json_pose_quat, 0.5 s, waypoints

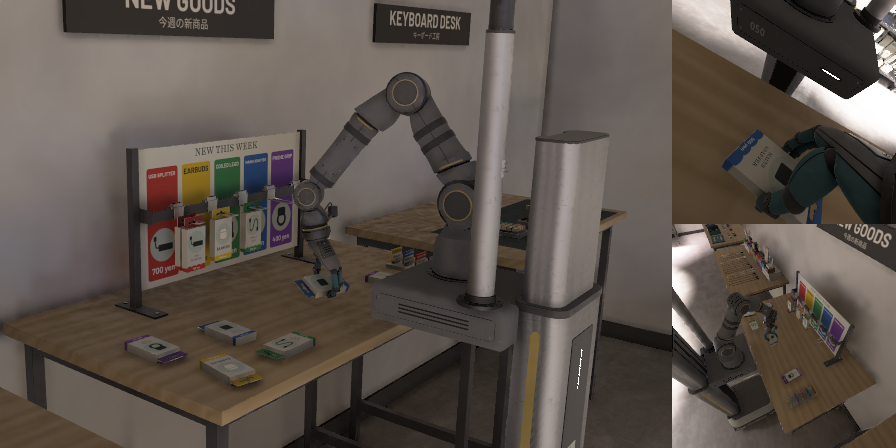R 364 91 72, 39 -26 -89, -87 21 -44, 53, tips 13 6 105, 18 71 105, 4 72 105. Base. Camera -687 1516 622, 57 -79 -22, -81 -59 3
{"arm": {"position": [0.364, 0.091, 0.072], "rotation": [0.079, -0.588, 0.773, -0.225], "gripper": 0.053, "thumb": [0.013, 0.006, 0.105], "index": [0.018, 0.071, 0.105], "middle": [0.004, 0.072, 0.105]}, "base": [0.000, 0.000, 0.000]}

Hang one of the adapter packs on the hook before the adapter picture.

{"arm": {"position": [0.438, 0.038, 0.075], "rotation": [0.294, -0.372, 0.816, -0.331], "gripper": 0.038, "thumb": [0.014, 0.022, 0.104], "index": [0.018, 0.062, 0.105], "middle": [0.004, 0.067, 0.104]}}
